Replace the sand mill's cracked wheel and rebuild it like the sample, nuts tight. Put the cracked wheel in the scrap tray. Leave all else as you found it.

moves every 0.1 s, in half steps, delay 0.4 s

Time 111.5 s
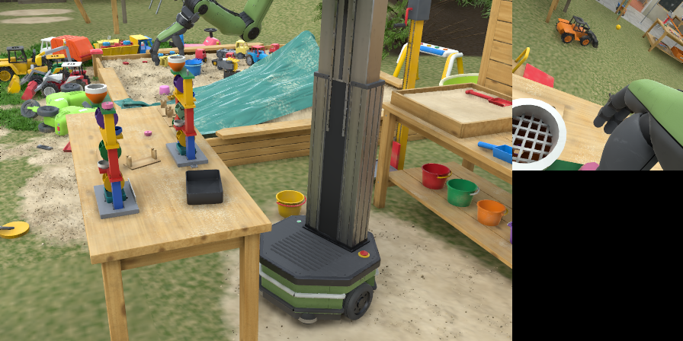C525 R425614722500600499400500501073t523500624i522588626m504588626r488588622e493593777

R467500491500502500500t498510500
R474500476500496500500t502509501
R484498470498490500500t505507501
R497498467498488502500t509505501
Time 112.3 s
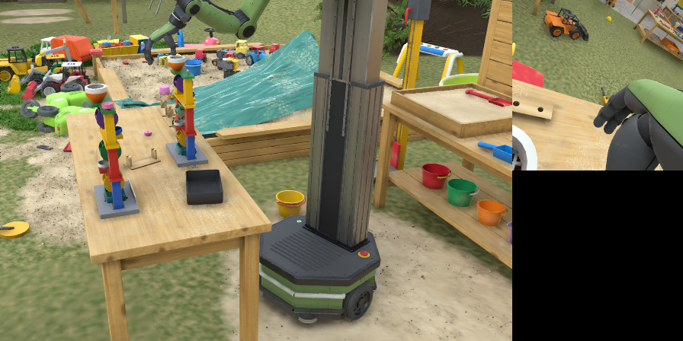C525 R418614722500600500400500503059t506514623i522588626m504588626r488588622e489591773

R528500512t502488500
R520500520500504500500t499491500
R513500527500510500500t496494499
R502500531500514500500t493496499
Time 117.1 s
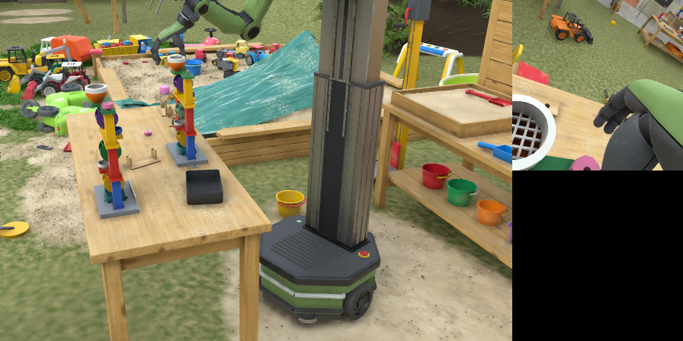C525 R424614725500600500400500505073t514500624i522588626m504588626r488588622e493592779

R479498475500494500500t506504501
R488498469500490500500t506501501
R501500467500486500500t507497501
R512500472500486500500t505495500
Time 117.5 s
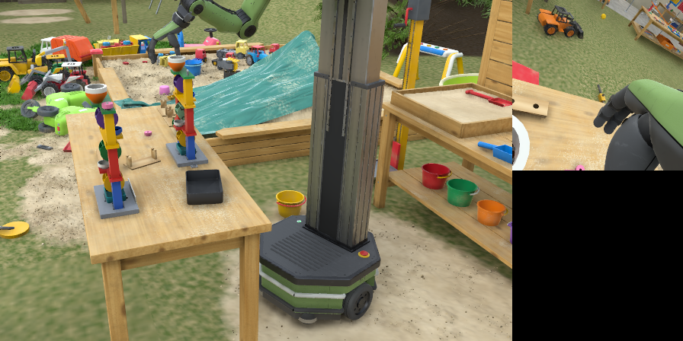C525 R420614726500600500400500509066t510507624i522588626m504588626r488588622e490591778

R522500480500488500500t502494500
R527498489500490500500t500495500
R526500501t497495500
R524500511500500500500t495495500
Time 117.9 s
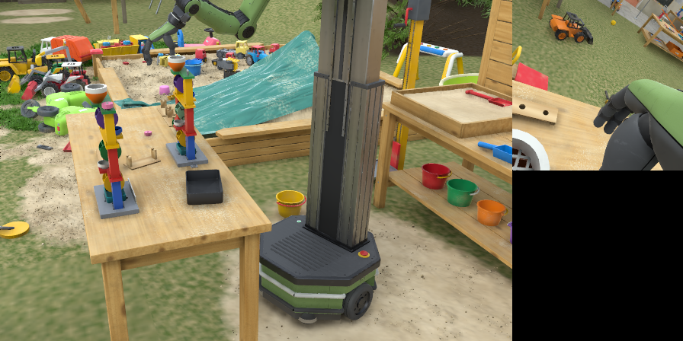C525 R419614719500600500400500500063t518510625i522588626m504588626r488588622e489592772

R518500522500506500500t494497500
R510500529500510500500t493500500
R498500532500514500500t493503500
R488500528500516500500t495506500
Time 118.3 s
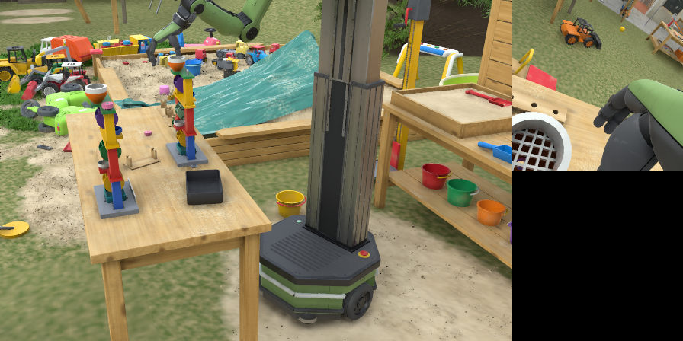C525 R424614719500600500400500496070t520503625i522588626m504588626r488588622e492593773

R479500522500514500500t498507500
R473500511500510500500t501507500
R472498498t503506500
R474498487500500500500t506504500
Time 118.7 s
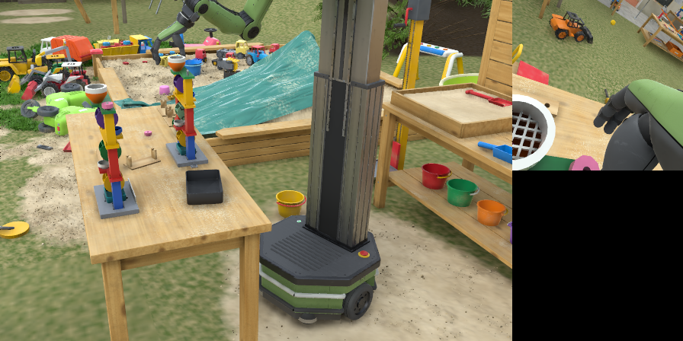C525 R424614725500600500400500505072t512500624i522588626m504588626r488588622e492592778

R480498476500494500500t507502500
R490498469500488500500t508499501
R501500467500486500500t508496501
R512500472500486500500t507492501
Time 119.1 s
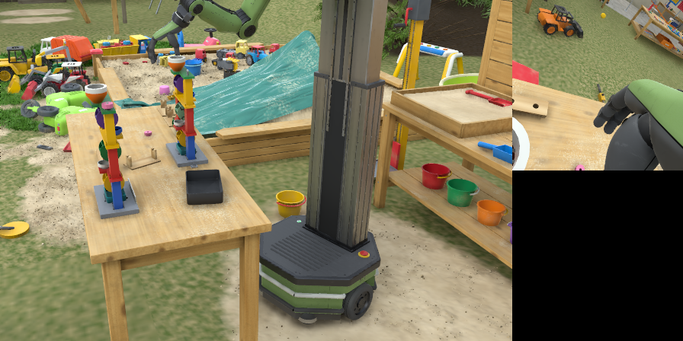C525 R419614726500600500400500509064t509509624i522588626m504588626r488588622e489591777

R522500480500488500500t504491500
R528500491498490502500t501492500
R528500502t498494499
R524500511500500500500t496495499
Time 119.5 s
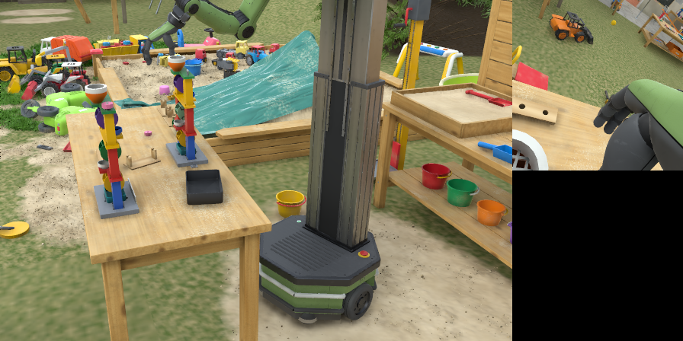C525 R418614719501600500400501500062t518511625i522588626m504588626r488588622e489592771

R516500520500506498500t495498500
R507500526500510500500t494500500
R498500530500514500500t494503500
R490500531500516500500t494506500
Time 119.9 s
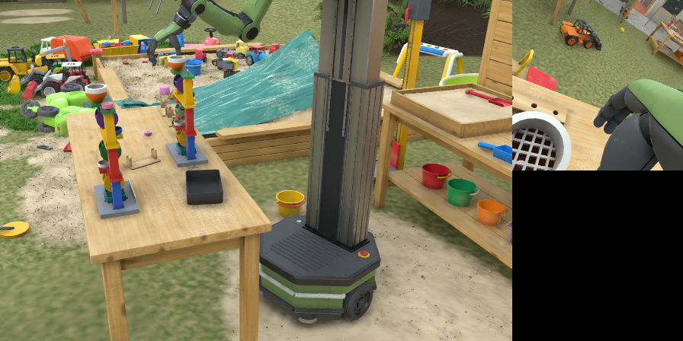C525 R424614719500600500400500496071t520502624i522588626m504588626r488588622e493593773

R479498522500514500500t497507500
R473500511500510500500t500507501
R472498498t502506501
R474498487500500500500t505505501
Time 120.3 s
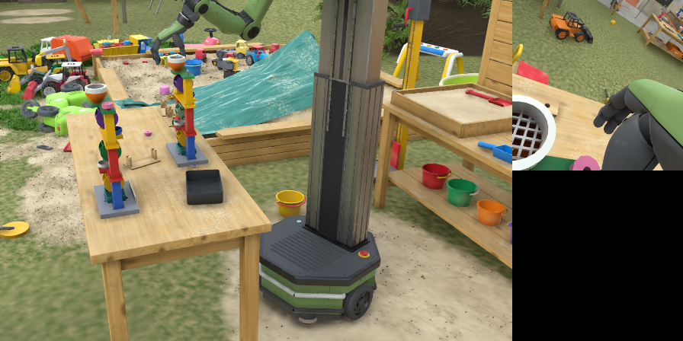C525 R425614725500600500400500505072t513500624i522588626m504588626r488588622e492592778

R480498476500494500500t507503501
R490500469500488500500
R501500467500486500500t507496500
R512500472500486500500t506494500
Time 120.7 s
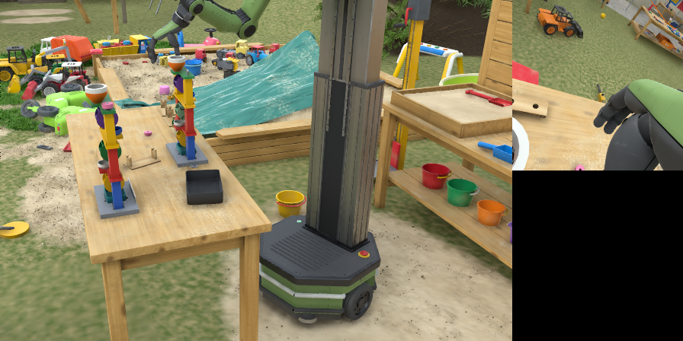C525 R419614726500600500400500509064t509509624i522588626m504588626r488588622e489591777

R523500478500488500500t503492500
R529500490500490500500t500493499
R528500502t498494499
R526500511t495495499
